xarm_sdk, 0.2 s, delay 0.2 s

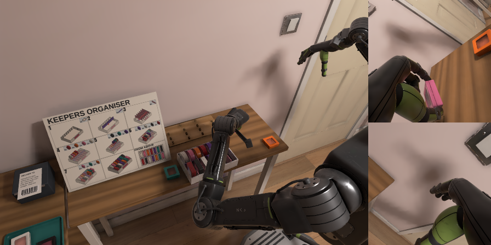R 450 -333 1077, 0 0 -100, 100 0 0, 96, tips 15 -12 123, 21 106 124, 4 106 125, -13 107 122, -28 104 102. L 485 20 886, 37 -25 -89, -15 93 -32, 32, tips 15 -14 124, 15 -78 125, 7 -45 63, -10 -42 56, -22 -42 51. Base. Camera -24 613 1621, 61 -39 -69, -54 -84 -1
right.set_servo_cartesian([450.2, -333.0, 1077.3, -179.9, -0.1, 90.0])
right.set_gripper_position(850)
right.move_thumb(14.9, -11.9, 123.1)
right.move_index(21.1, 105.6, 124.2)
right.move_middle(3.9, 106.2, 125.3)
right.move_ring(-12.6, 106.7, 121.6)
right.move_little(-28.2, 104.3, 102.2)
left.set_servo_cartesian([484.7, 19.6, 885.9, -160.1, 18.0, -164.6])
left.set_gripper_position(284)
left.move_thumb(14.9, -14.5, 124.4)
left.move_index(15.0, -78.1, 125.2)
left.move_middle(6.7, -45.0, 62.8)
left.move_ring(-10.1, -42.3, 56.2)
left.move_little(-21.8, -41.7, 50.6)
base.move(0.0, 0.0, 0.0)

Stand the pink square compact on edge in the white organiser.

right.set_servo_cartesian([450.3, -333.1, 1077.3, -180.0, 0.0, 90.0])
left.set_servo_cartesian([464.6, 46.2, 901.6, -157.9, 4.5, -152.8])
left.set_gripper_position(149)
left.move_thumb(16.2, -29.4, 122.5)
left.move_index(16.3, -63.5, 123.2)
left.move_middle(6.7, -45.0, 62.7)
left.move_ring(-10.6, -41.7, 56.8)
left.move_little(-21.4, -41.7, 50.6)
base.move(0.0, -0.1, 0.0)
